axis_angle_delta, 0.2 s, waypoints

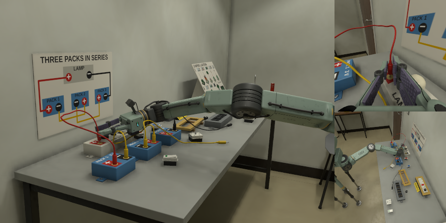R 1010 291 83, 50 84 -19, 86 -51 2, 12. Base. Camera 355 1145 388, 42 -88 -21, -90 -43 2

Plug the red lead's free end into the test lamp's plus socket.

position: -0.1 -0.2 -0.6; gripper: 0.0
base: 0.0 0.0 0.0
